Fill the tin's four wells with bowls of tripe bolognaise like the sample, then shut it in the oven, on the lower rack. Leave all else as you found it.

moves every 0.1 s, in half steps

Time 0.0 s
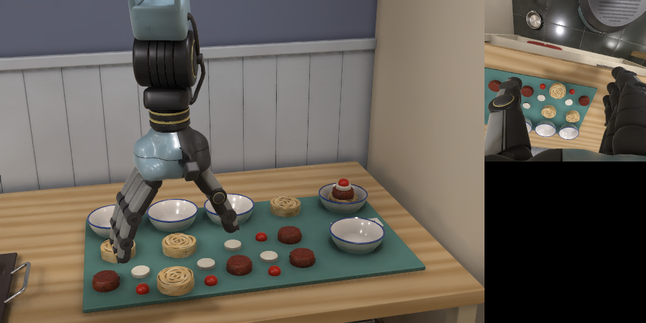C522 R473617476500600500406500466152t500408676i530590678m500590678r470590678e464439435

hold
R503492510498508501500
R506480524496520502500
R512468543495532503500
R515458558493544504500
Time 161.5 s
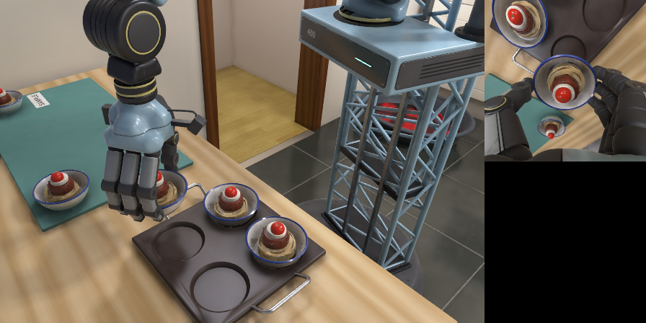C536 R462614384500600500475500403105t500433676i530553678m500562678r470554678e508452435

R544506470500484500500
R522502486
hold
hold
hold
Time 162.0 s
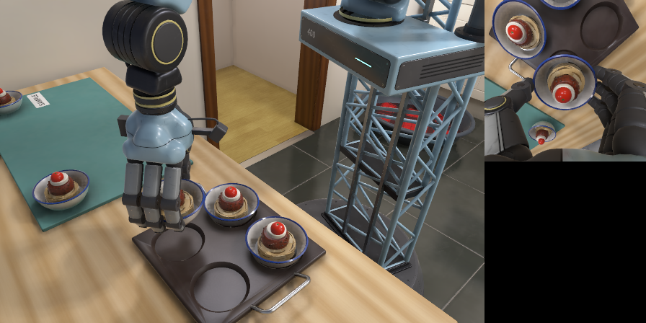C536 R468615380500600500481500402105t500434676i530553678m500562678r470554678e511452432

R500526500
R500556500
R502582502
R500584500
R502570502
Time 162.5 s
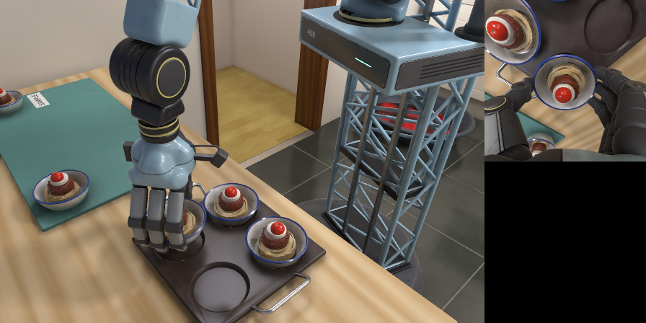C536 R468629380500600500481500402105t500434676i530553678m500562678r470554678e505460426

R502550500
R502524502
hold
hold
hold
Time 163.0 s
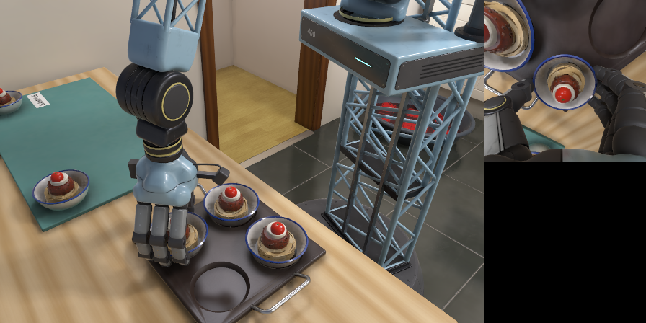C536 R468636380500600500481500402105t500434676i530553678m500562678r470554678e502465423

Rt500508500i500495500m500497500r500496500
Rt500503500i500498500m500499500r500499500
R500496500t500499500i500501500m500501500r500501500
R500490500
R496464502t500499500i500501500m500501500r500501500
R490438506i500501500m500501500r500501500
R462416520t500497500i500503500m500503500r500503500
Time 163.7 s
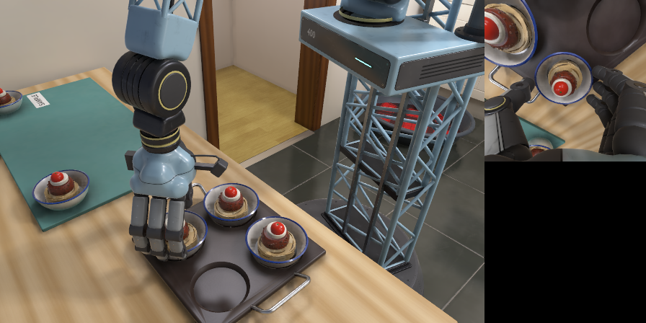C536 R467630380500600500481500402108t500432676i530555678m500563678r470555678e504461426

R434418536t500495500i500509500m500507500r500509500
R400442550t500494500i500514500m500509500r500513500
R382472560t500492500i500515500m500511500r500514500
R374492564t500494500r500510500
R372496564t500498500m500503500
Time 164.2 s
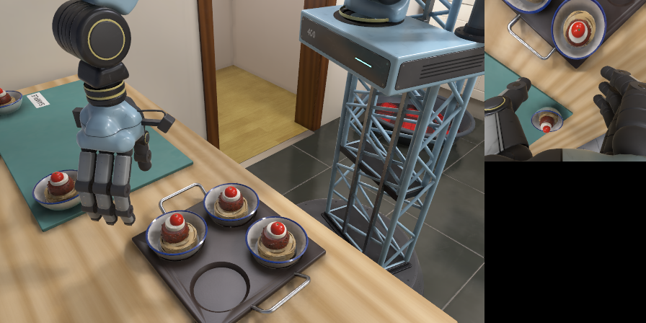C536 R443617392500600500481500402128t500424676i530571678m500575678r470571678e497458441

R372496566i500502500
R372498566m500498500
R376502564
R384506560
R402506550
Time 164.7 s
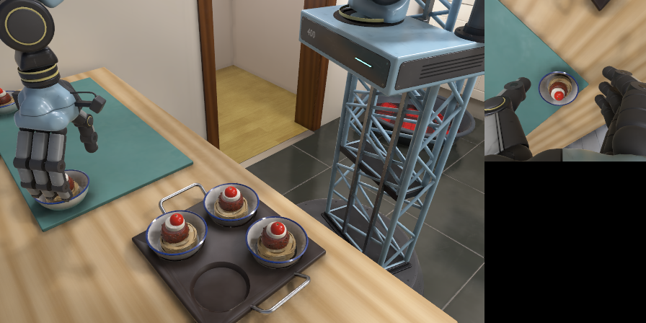C536 R415617407501600500481500402127t500424676i530573678m500574678r470573678e482467452

R426506538
R460504520
R486500506
hold
hold
